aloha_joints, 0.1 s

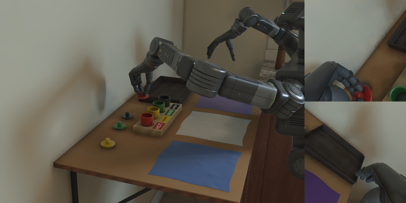R joints 117 56 -75 117 -94 89 -131, 454 -195 1084, 0 0 -100, 97 22 0, 96, tips 15 -12 123, 21 106 124, 4 106 125, -13 107 122, -28 104 102. L joints -49 127 67 93 90 -62 34, 584 284 1026, 0 0 -100, -99 12 0, 8, tips 15 -33 124, 24 -57 125, 6 -56 125, -10 -43 56, -22 -42 51. Torso joints 211. Base. Camera -210 1457 1531, 50 -79 -36, -84 -54 1
[-0.862, 2.211, 1.169, 1.622, 1.568, -1.076, 0.587, 0.09, 0.015, -0.033, 0.124, 0.024, -0.057, 0.125, 0.006, -0.056, 0.125, -0.010, -0.043, 0.056, -0.022, -0.042, 0.051, 2.037, 0.975, -1.303, 2.042, -1.636, 1.548, -2.280, 1.00, 0.015, -0.012, 0.123, 0.021, 0.106, 0.124, 0.004, 0.106, 0.125, -0.013, 0.107, 0.122, -0.028, 0.104, 0.102, 0.211, 0.000, 0.000, 0.000]

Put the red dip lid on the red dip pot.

[-0.810, 2.069, 1.158, 1.720, 1.567, -1.116, 0.537, 0.00, 0.015, -0.041, 0.122, 0.023, -0.054, 0.124, 0.006, -0.052, 0.123, -0.010, -0.043, 0.056, -0.021, -0.041, 0.051, 2.037, 0.975, -1.303, 2.041, -1.637, 1.548, -2.280, 1.00, 0.015, -0.012, 0.123, 0.021, 0.106, 0.124, 0.004, 0.106, 0.125, -0.013, 0.107, 0.122, -0.028, 0.104, 0.102, 0.211, 0.000, 0.000, 0.000]
